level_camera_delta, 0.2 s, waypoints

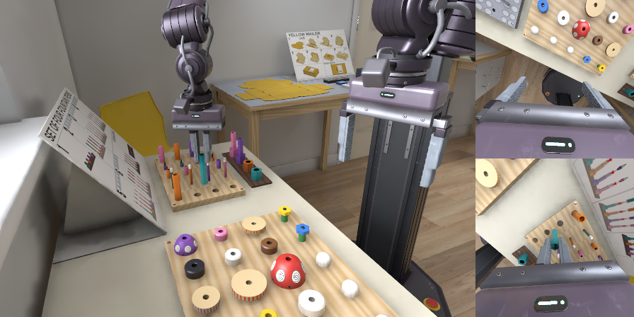R -94 301 675, 0 100 -1, -99 0 14, 14. L 206 206 416, 0 100 0, -69 0 73, 110. Camera 1133, -1 42 91, 100 3 0

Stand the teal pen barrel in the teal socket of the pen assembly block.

R544482528500500500486 L500499501500500500500
